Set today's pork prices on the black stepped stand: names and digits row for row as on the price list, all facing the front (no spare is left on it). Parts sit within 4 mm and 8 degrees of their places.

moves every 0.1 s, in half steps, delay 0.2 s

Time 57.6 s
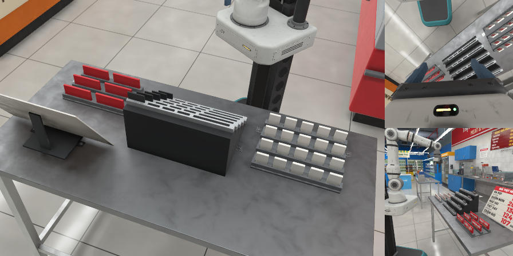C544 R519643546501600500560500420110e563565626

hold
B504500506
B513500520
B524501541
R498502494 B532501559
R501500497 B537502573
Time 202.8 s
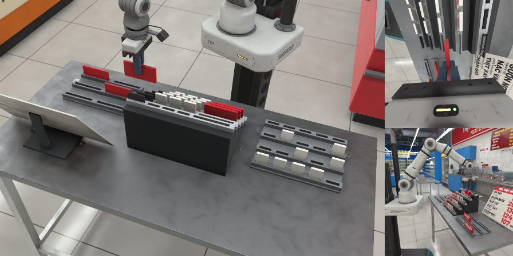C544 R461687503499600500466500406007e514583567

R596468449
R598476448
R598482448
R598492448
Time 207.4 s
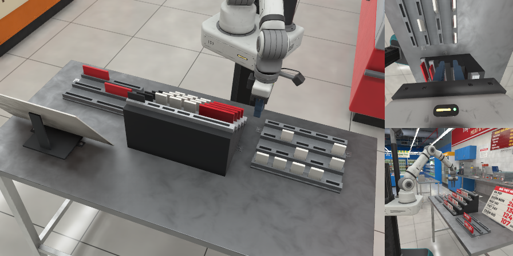C544 R553695464499600500466500406020e551590547

R577560457
R572562455
R565564453
R558564456
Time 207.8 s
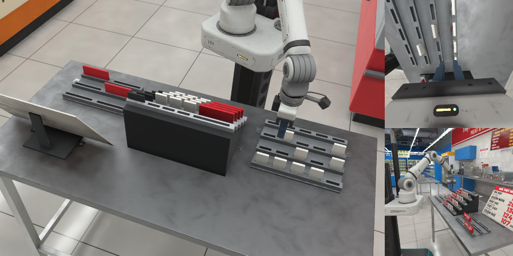C544 R571708455499600501466500406020e560601536

R543556463
R531546472
R518532482
R509522490
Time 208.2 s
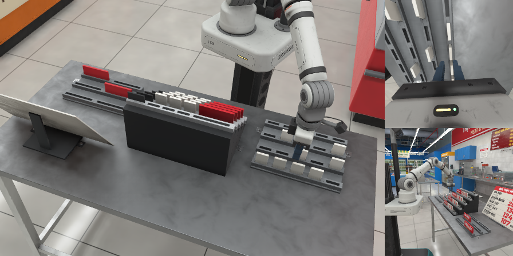C544 R581720447499600501466501406020e567615527

R503514497
R500508500
hold
hold
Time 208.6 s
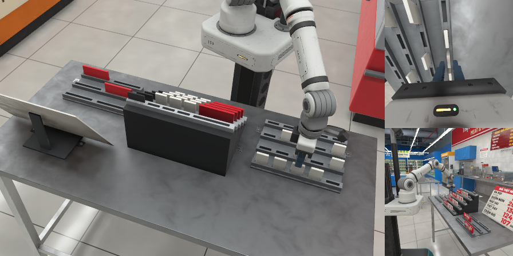C544 R584725444499600500466500406020e569621524

hold
R500520500
R500540500499498498494
R500544500
R500530500
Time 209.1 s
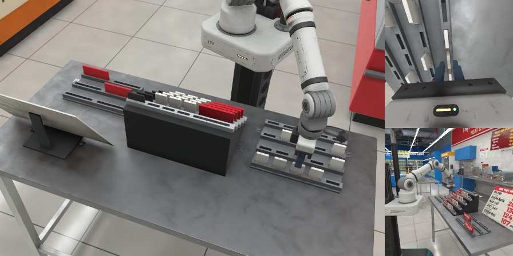C544 R584726444500600500466500406020e569622524

R500514500
hold
R500500500
R500500500500502500486
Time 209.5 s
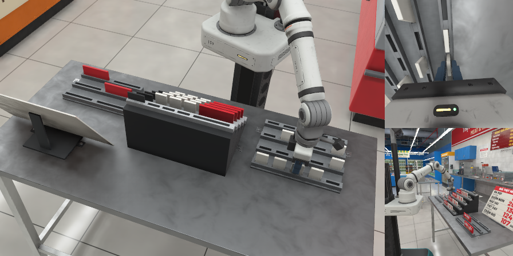C544 R584734444500600500466500406014e569625522

hold
hold
hold
hold
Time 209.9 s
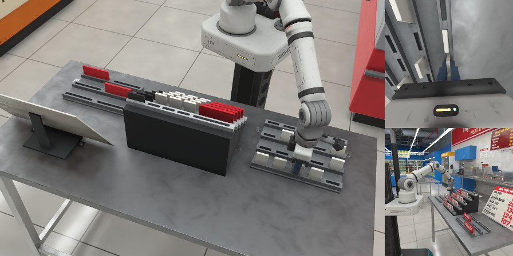C544 R584734444500600500466500406007e569626522

hold
R501482502
R501460502
R498428501
R493406503
R473396509
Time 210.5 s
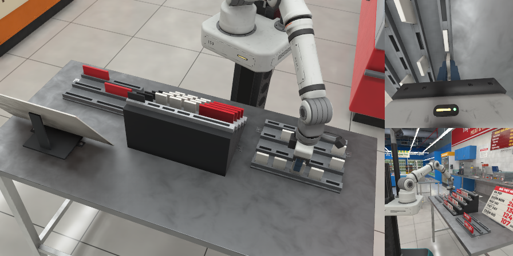C544 R584732444500600500466500406007e569623523

R454402515
R433412517
R423420519
R416428522
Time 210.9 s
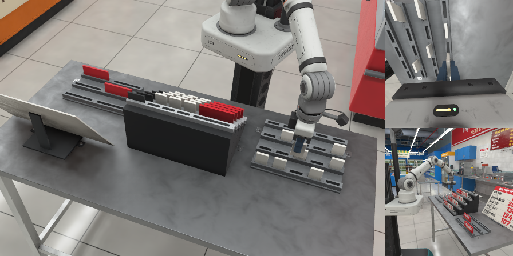C544 R578709446500600500466500406007e565611530

R411436524
R407444526
R402448526
R401454526
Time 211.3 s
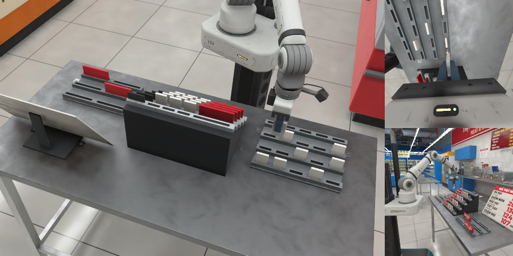C544 R563695450501600500466500406007e555599537

R399460527
R396466526
R395472529
R393476530
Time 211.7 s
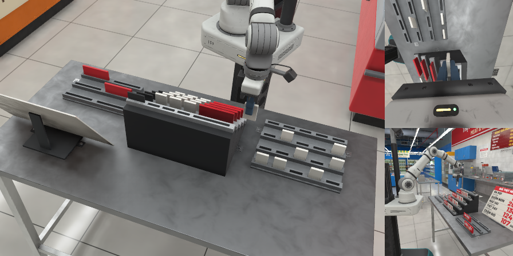C544 R539684456501600500466500406007e546592544

R392482528
R392488528
R392494528501500502500
R391500529
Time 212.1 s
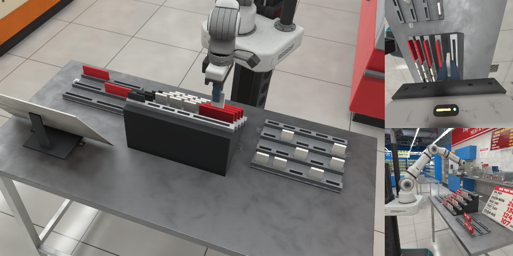C544 R516678462501600500466500406007e536589549

R392508528
R396516526
R404520525
R421524522
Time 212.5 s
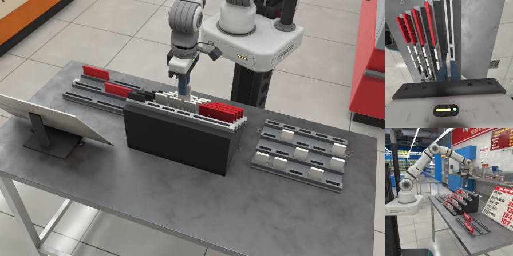C544 R493678469501600500466500406007e526590551

R440526517
R463522509
R482516503
R494512502
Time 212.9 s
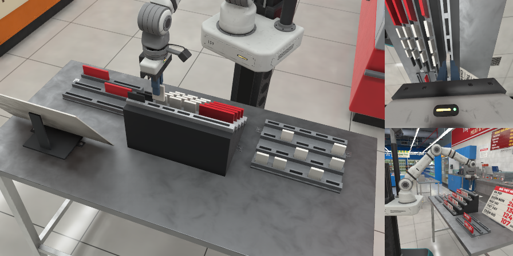C544 R475684473501600500466500406007e517593551

R498508501
hold
R500500500
hold
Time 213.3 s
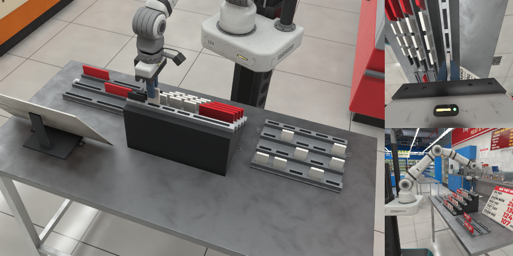C544 R473687474500600500466500406007e516594550

hold
R500506500
R500512500
R500516500
R500516500
R500520500
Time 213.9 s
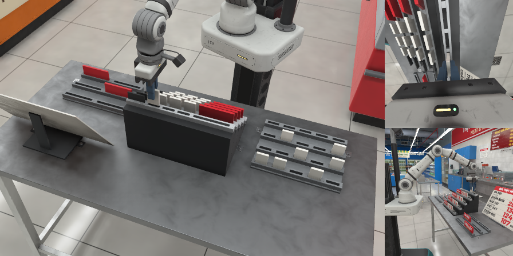C544 R473688474500600500466500406007e516595550

R500522500
R500514500
hold
hold
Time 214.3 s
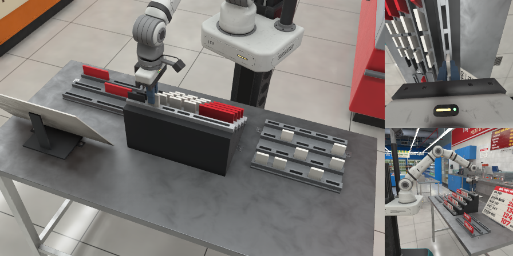C544 R473692474500600500466500406007e515596549

R501500502500500500513
hold
hold
hold
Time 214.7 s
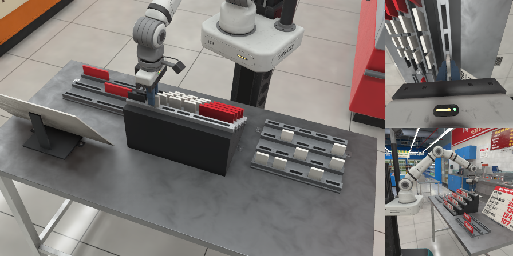C544 R473693474500600500466500406013e515596548

hold
hold
R502482499
R506464500
R529444497
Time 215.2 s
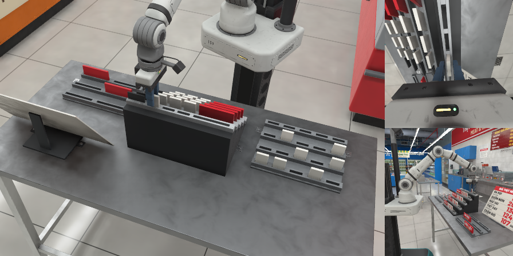C544 R473693474500600500466500406020e515596549

R555436492
R582444488
R598462485
R605478482
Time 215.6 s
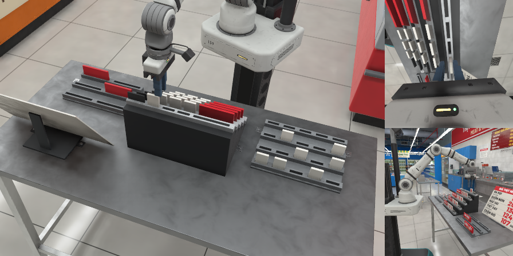C544 R479682473500600500466500406020e519592551

R607490481
R608500483
R608506483
R608512483
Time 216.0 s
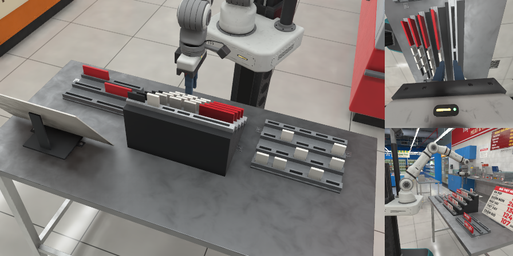C544 R504677468500600500466500406020e530587553

R608516483
R608520483
R606524484
R605528482
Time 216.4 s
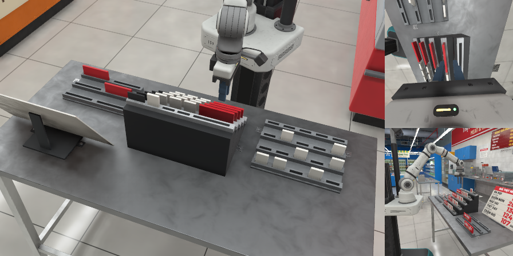C544 R527680465500600500466500406020e540587551

R603530483
R603532483
R602536483
R602540483
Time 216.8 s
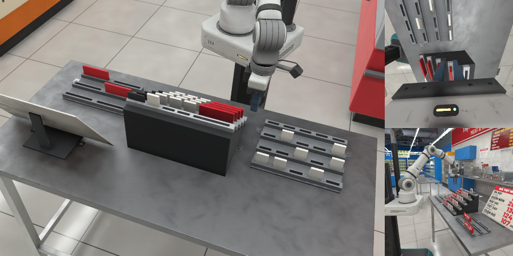C544 R547685461500600501466500406020e549589547

R600544484
R600544484
R597546483
R595550484
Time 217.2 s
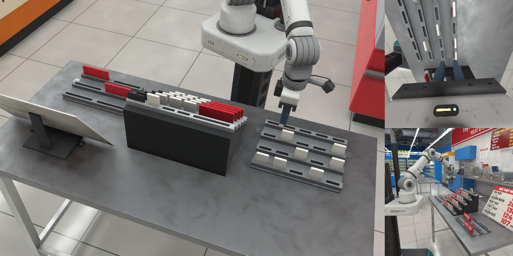C544 R571695457500600501466501406020e559595541

R595552484
R595554484
R592558486
R585560486
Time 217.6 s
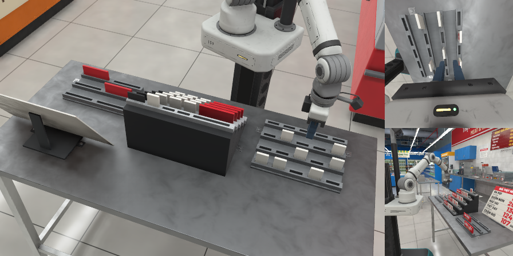C544 R592706453500600501466501406020e570604535

R579558486
R565550490497500499500
R547542493
R529530497
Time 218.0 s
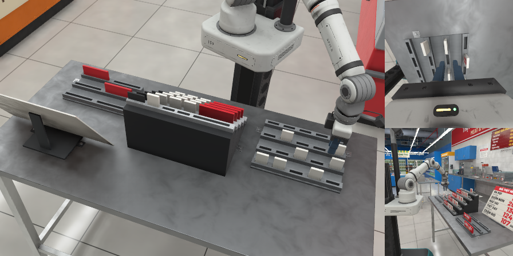C544 R608717451499600501466501406020e581617530

R514522496
R506514498
R502508499
hold
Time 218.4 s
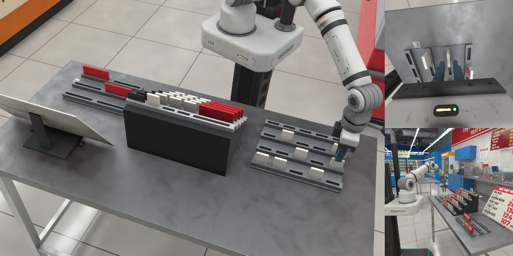C544 R615725449500600500466500406020e585624528

R500500500
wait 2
R500520500
R500540500500498500494
R500542500
